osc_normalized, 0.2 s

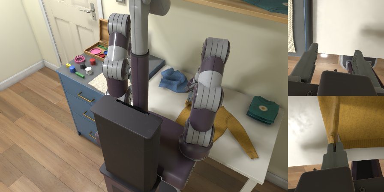R 386 -48 923, 5 23 -97, -18 -95 -24, 2. L 330 265 935, 11 -1 -99, -15 -99 -1, 62. Base. Camera -496 -272 1751, 63 37 -68, 51 -86 0

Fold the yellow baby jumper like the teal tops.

[-0.032, -0.133, -0.061, 0.064, -0.013, 0.000, 0.97, -0.037, -0.201, -0.076, 0.008, 0.050, -0.011, -0.23, 0.000, 0.000, 0.000]
